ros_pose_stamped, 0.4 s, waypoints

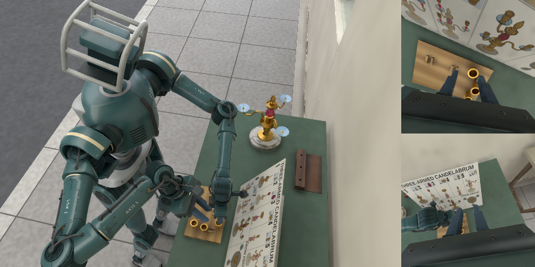R 441 -219 373, 59 9 -80, 14 -99 -1, 25. L 438 -68 86, 0 0 -100, 33 -95 0, 46. Base. Camera 615 -630 1254, -27 60 -76, 92 39 -2
right_pose: {position: {x: 0.4407, y: -0.2195, z: 0.3733}, orientation: {x: -0.947, y: -0.063, z: -0.313, w: 0.029}}
right_gripper: {position: 0.0248}
left_pose: {position: {x: 0.4382, y: -0.0678, z: 0.0863}, orientation: {x: -0.986, y: -0.165, z: 0.000, w: 0.001}}
left_gripper: {position: 0.0462}
base: {forward: 0.0000, left: 0.0000, turn_left: 0.000}

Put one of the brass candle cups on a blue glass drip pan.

right_pose: {position: {x: 0.4407, y: -0.2192, z: 0.3733}, orientation: {x: -0.947, y: -0.063, z: -0.313, w: 0.029}}
left_pose: {position: {x: 0.4363, y: -0.0833, z: 0.0779}, orientation: {x: -0.986, y: -0.165, z: 0.004, w: -0.005}}
base: {forward: -0.0002, left: -0.0002, turn_left: 0.000}
